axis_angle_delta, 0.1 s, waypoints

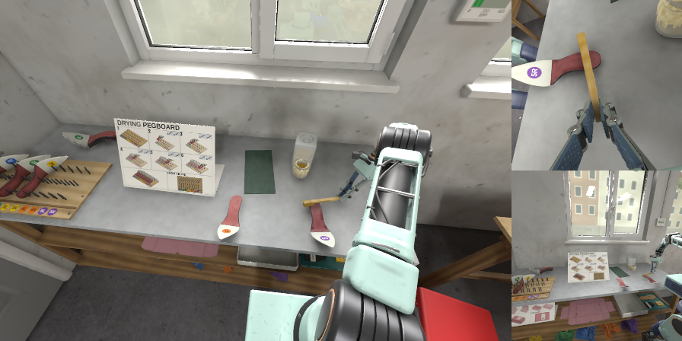R 524 -167 42, -34 46 -82, 93 28 -23, 13. Base. Head 6 49. Camera -2 144 763, 66 7 -75, 10 -99 0

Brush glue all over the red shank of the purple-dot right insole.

position: 1.0 -3.9 -0.6; rotation: -0.62 -0.78 0.03 0.7; gripper: 1.0
base: 0.0 0.0 0.0
head: -0.2 -0.1
